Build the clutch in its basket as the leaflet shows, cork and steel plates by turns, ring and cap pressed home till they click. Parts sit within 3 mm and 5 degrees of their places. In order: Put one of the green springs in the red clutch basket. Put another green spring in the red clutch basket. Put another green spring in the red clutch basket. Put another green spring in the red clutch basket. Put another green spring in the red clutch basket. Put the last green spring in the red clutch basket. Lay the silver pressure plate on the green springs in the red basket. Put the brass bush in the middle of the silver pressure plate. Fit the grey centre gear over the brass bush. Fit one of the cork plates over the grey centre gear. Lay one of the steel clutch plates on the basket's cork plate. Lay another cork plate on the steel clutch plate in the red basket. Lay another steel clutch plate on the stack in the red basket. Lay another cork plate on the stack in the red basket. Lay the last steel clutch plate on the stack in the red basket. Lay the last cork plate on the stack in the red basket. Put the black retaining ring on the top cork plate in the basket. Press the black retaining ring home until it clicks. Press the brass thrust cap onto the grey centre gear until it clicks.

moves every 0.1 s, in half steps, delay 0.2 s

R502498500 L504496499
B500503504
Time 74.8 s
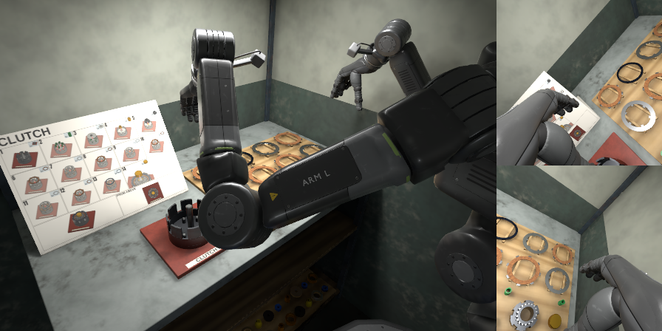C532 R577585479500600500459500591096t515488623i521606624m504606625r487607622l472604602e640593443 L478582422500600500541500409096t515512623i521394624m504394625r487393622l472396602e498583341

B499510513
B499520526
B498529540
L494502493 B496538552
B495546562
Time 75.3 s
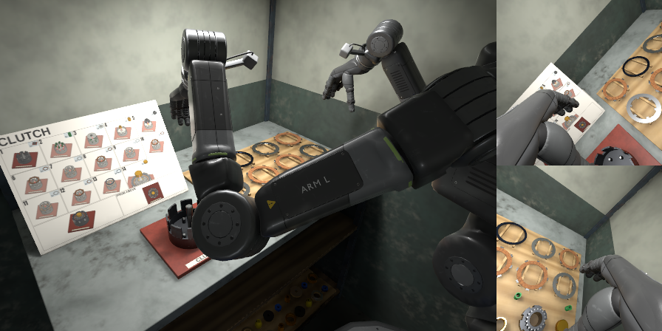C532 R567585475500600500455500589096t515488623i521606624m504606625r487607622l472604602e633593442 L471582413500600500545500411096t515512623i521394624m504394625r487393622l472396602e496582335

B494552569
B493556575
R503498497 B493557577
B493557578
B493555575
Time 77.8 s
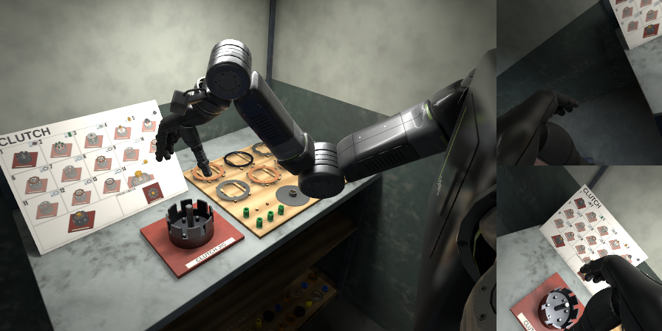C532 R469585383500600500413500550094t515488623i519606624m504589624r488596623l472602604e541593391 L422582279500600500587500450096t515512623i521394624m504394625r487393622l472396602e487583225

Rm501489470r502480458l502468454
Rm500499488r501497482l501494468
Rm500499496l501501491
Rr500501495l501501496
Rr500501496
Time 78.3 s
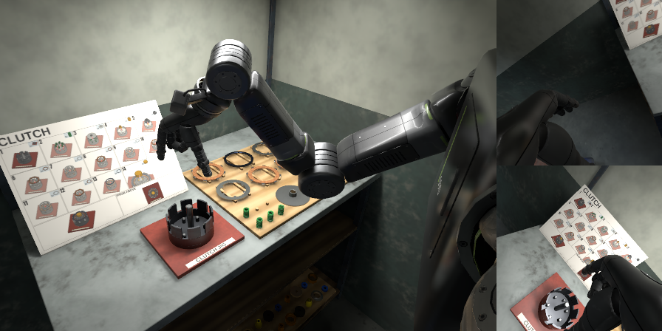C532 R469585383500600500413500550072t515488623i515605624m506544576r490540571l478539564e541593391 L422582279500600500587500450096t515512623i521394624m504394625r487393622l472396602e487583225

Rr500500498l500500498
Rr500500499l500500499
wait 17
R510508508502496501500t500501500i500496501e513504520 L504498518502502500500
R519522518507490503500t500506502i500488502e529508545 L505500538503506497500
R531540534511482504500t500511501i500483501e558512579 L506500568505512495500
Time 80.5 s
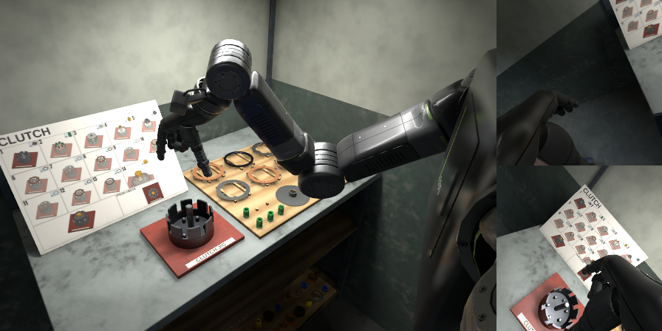C532 R469585383500600500413500550072t515488623i515605624m506543574r490540566l479539560e541593391 L422582279500600500587500450096t515512623i521394624m504394625r487393622l472396602e487583225

R541556544515476503500t500515501i500486501e580510596 L507500591508516492500
R551568552517470504500t500512500i500489500e599518590 L509502609510518491500
R554576553519468504500t500510500i500488500e611526570 L509506617510520491500
R556576553519466504500t500511500i500489500e617530551 L509506617510520491500
R556574553520466506500t500512500i500488500e622528537 L507504616512522491500
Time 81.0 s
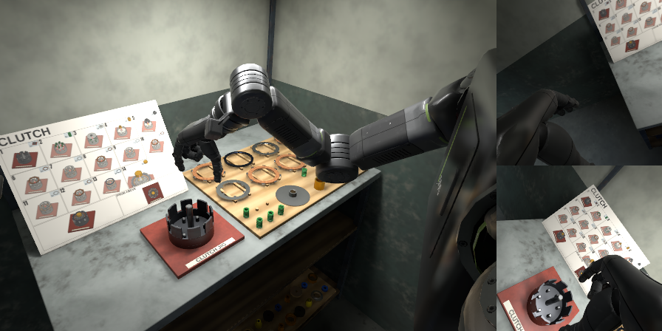C532 R477596392497599511406493534047t515503625i515587626m506543574r490540566l479539560e557596409 L424583297506600505581498441096t515512623i521394624m504394625r487393622l472396602e481584236

R554574555520468506500t500510500i500489500 L509506617512522491500
R555574557520468506500t500509500i500494500 L509506617510522491500
R555576559520468506500t500509500i500496500 L510506619512522489500
R554576555520468506500t500502499i500494499 L507508616512522489500
R551572552520470506500t501517496i502479494m500500498r500500498l500500498 L508510611512522489500
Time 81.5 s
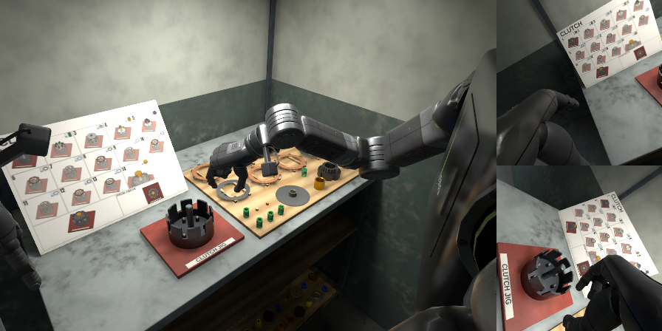C532 R489615406488596526401486505024t515517625i515570626m506543574r490540566l479539560e587601420 L426586327516598512568498427096t515512623i521394624m504394625r487393622l472396602e475585257

R548566546517472504500t500503500i499500500m500501500r499500500l501500500 L507510601512520491500
R537550536513478503500t500511498i501493498m500500499r500500499l500500499 L506506577511516493500
R524532523509484502500t499496502i498512503m500500501r500500501l500500501 L504504551507510496500
R513514511i499507501 L502500524504506499500
L501500506502502500500
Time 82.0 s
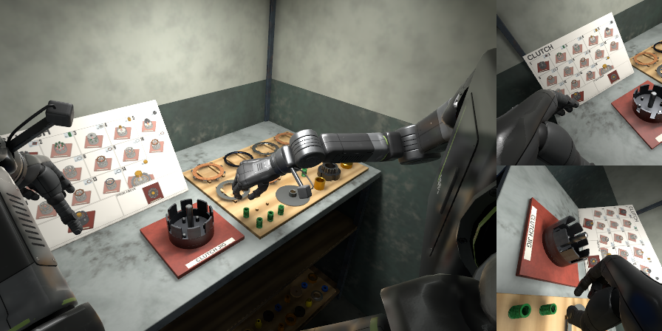C532 R500632418478591536403484479008t516529623i516560624m506544573r490540565l479539559e611594426 L428588352527595516555499416096t515512623i521394624m504394625r487393622l472396602e473582277

hold
Ri500501500
hold
hold
hold
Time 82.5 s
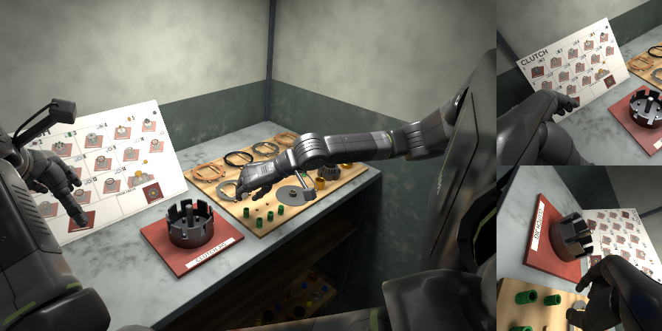C532 R502635420475589537405484474015t515526625i515568625m506543574r490540566l478539559e613592427 L428588357529594517551500414096t515512623i521394624m504394625r487393622l472396602e473581279

R501496496 L501496496
hold
L503496495
hold
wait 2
R500508498
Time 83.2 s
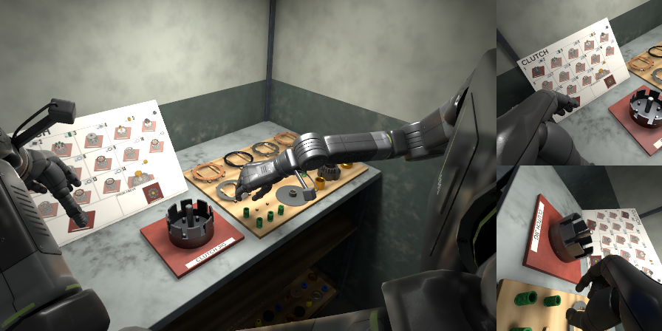C532 R502634420475589537405484474015t515526625i515568625m506543574r490540566l478539559e613592427 L428588356529594517551500414096t515512623i521394624m504394625r487393622l472396602e473581279

R500522498
R499534496
R501538496
R501534496
R501526498
R502514500
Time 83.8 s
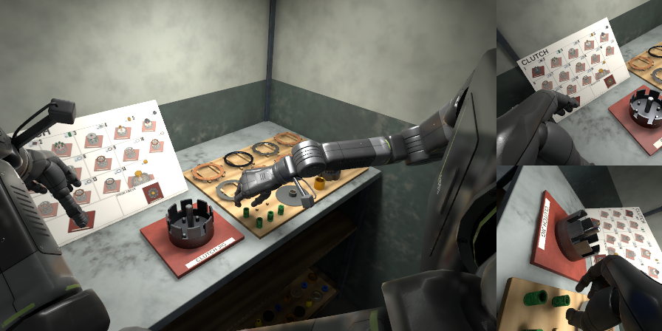C532 R502639420475589537405484474015t515526625i515568625m506543574r490540566l478539559e613595425 L428588356529594517551500414096t515512623i521394624m504394625r487393622l472396602e473581279

R502504500
hold
Rt500504500i500498500
Rt500506500i500496500
Rt500506500i500496500
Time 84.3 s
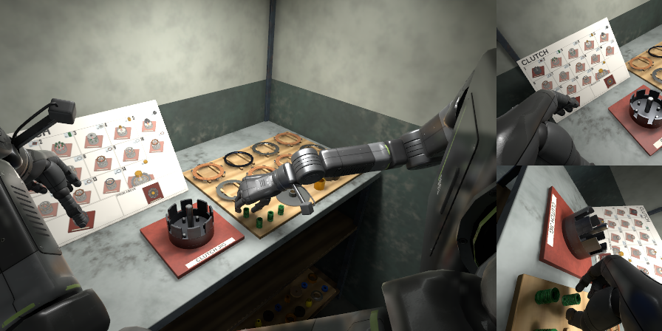C532 R502644420475589537405484474015t515526625i515568625m506543574r490540566l478539559e613596424 L428588356529594517551500414096t515512623i521394624m504394625r487393622l472396602e473581279

Rt500505500i500496500
Rt500505500i500496500
Rt500505500i500496500
Rt500506500i500495500
Rt501505499i501496499
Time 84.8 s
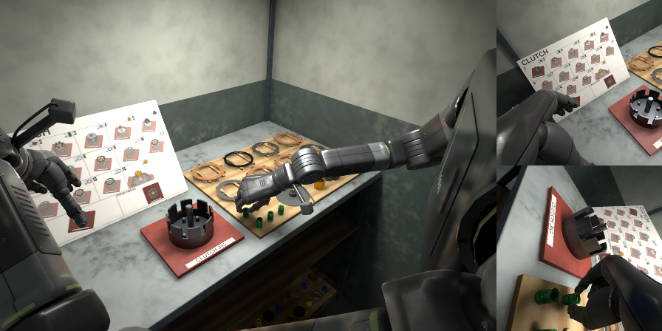C532 R502644420475589537405484474005t515533625i515563626m506543574r490540566l478539559e613596424 L428588356529594517551500414096t515512623i521394624m504394625r487393622l472396602e473581279

Rt502511496i502490496m500500498r500501498l501500498
Rt502517493i503484494m500500497r500500497
Rl501500497
Rt501517494i502484495m500500497r500500497
Rt502517494m500500497r500500497l501500498
